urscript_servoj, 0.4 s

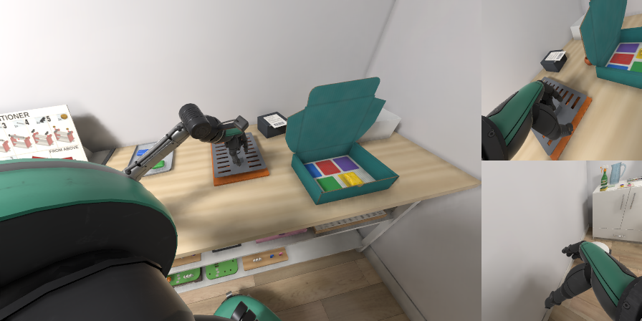R joints -10 10 1 143 131 104 -59, 354 -407 100, 65 -40 -64, -52 -85 -1, 96, tips 15 -12 123, 21 106 124, 4 106 125, -13 107 122, -28 104 102. L joints -5 55 20 135 47 -80 46, 439 321 125, 10 -18 -98, -96 -28 -5, 34, tips 14 -13 124, 15 -81 126, 7 -44 75, -10 -40 66, -22 -39 59. Torso joints 235. Base. Head 38 36. Camera 128 54 473, 56 49 -67, 61 -79 -8
servoj([-0.1695, 0.1798, 0.0246, 2.5021, 2.2894, 1.8115, -1.0382]) # right
rq_move(0) # right
set_thumb([0.015, -0.012, 0.123]) # right
set_index([0.021, 0.106, 0.124]) # right
set_middle([0.004, 0.106, 0.125]) # right
set_ring([-0.013, 0.107, 0.122]) # right
set_little([-0.028, 0.104, 0.102]) # right
servoj([-0.0789, 0.9517, 0.3476, 2.3598, 0.8149, -1.4044, 0.8030]) # left
rq_move(164) # left
set_thumb([0.014, -0.013, 0.124]) # left
set_index([0.015, -0.081, 0.126]) # left
set_middle([0.007, -0.044, 0.075]) # left
set_ring([-0.010, -0.040, 0.066]) # left
set_little([-0.022, -0.039, 0.059]) # left
set_torso([0.235])
set_base([0.000, 0.000, 0.0000])
set_head([0.6570, 0.6285])

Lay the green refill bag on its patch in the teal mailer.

servoj([-0.1698, 0.1796, 0.0236, 2.5004, 2.2882, 1.8113, -1.0371]) # right
servoj([-0.2819, 0.8119, 0.6614, 2.3312, 0.7846, -1.4753, 0.7063]) # left
set_thumb([0.015, -0.013, 0.124]) # left
set_ring([-0.010, -0.041, 0.066]) # left
set_little([-0.021, -0.039, 0.059]) # left
set_base([0.000, 0.000, -0.0004])
set_head([0.6549, 0.6295])
